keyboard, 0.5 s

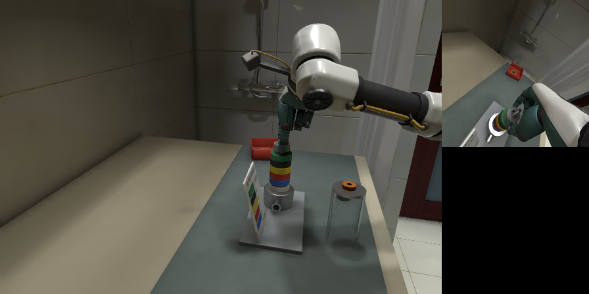R 128 242 642, -12 99 2, 15 0 99, 19, tips 15 23 124, 15 70 125, 7 45 63, -10 43 56, -22 42 51. Base. Camera 410, 0 37 93, 100 1 0

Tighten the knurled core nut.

> d1 w1 q59 z6 thumb 0 -3 0 index 0 3 0 middle 0 -1 6 ring 0 0 4 little 0 -2 5
